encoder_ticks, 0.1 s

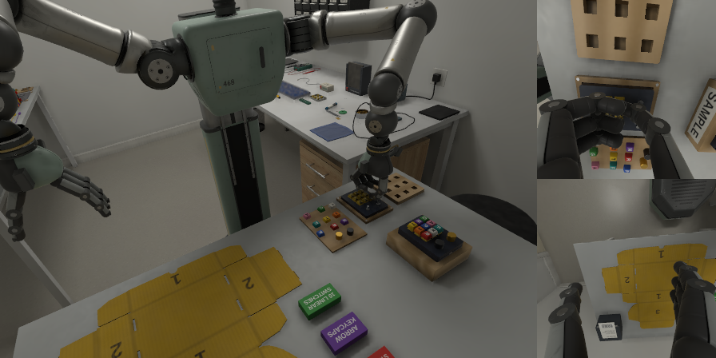R joints -7 126 0 105 -71 32 22, 421 -525 261, 0 0 -100, 0 100 0, 126, tips 0 -75 145, 23 74 147, 0 74 147, -23 74 147. L joints 99 38 -117 107 -67 0 -22, 496 200 38, 1 -1 -100, 100 1 1, 0, tips 0 -3 141, 23 -11 108, 0 -11 108, -23 -11 108. Torso joints 709. Base. Camera 998 -339 603, -76 33 -56, 46 88 -10
1963,3484,2043,3237,1244,2414,2303,126,0,-75,145,23,74,147,0,74,147,-23,74,147,3175,2485,718,3266,1286,2049,1798,0,0,-3,141,23,-11,108,0,-11,108,-23,-11,108,709,0,0,2048

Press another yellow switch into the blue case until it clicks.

1968,3484,2040,3237,1242,2415,2301,126,0,-75,145,23,74,147,0,74,147,-23,74,147,3188,2477,734,3286,1265,2060,1826,0,0,1,145,23,-11,109,0,-11,108,-23,-11,109,709,0,0,2048
